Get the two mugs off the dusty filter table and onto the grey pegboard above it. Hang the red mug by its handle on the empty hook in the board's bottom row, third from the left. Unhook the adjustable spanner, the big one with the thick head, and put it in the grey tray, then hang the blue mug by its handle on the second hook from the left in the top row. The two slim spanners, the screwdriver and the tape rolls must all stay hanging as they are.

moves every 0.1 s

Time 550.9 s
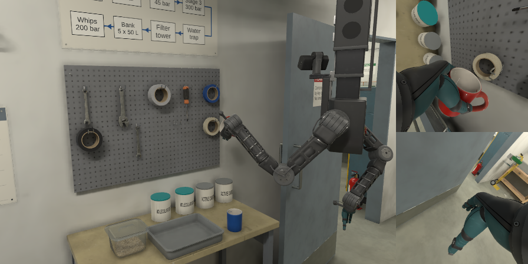C509 R717710664494600499546504589096t515488623i521606624m504606625r487607622e772604676 L542560669532487594546416472066t515494624i521414625m504412625r487411622e603606594

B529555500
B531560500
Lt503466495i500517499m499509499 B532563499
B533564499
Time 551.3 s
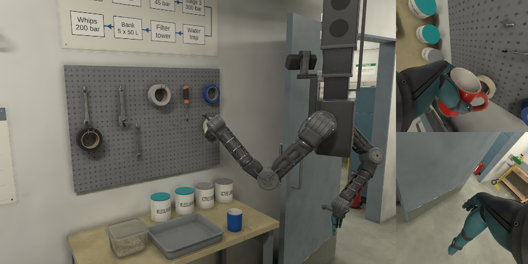C509 R697710651494600499546504589096t515488623i521606624m504606625r487607622e750604662 L522560657532487594546416472066t515494624i521414625m504412625r487411622e581606580

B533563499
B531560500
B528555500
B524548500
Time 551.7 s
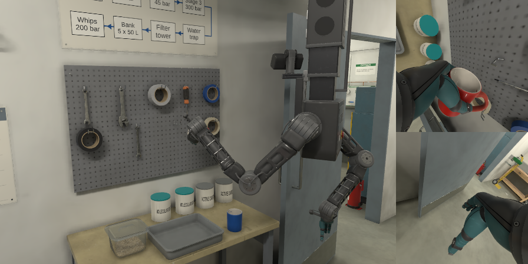C509 R674710636494600499546504588096t515488623i521606624m504606625r487607622e727604647 L499559642533487594546416472066t515494624i521414625m503412625r487411622e558606566

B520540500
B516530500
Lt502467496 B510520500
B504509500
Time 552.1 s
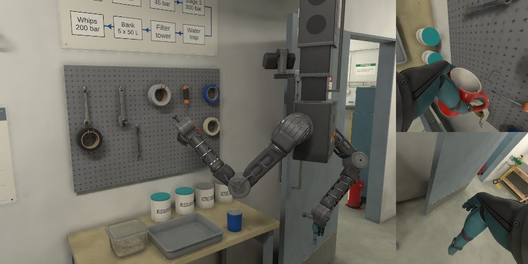C509 R661710628494600499546504588096t515488623i521606624m504606625r487607622e715604639 L486559634533487594546416472066t515494624i521414625m503412625r487411622e545606557

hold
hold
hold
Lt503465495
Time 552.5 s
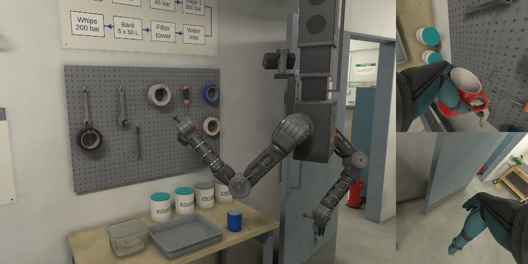C509 R662710628494600499546504588096t515488623i521606624m504606625r487607622e715604639 L487560634533487594546416472066t515494624i521414625m503412625r487411622e545606557

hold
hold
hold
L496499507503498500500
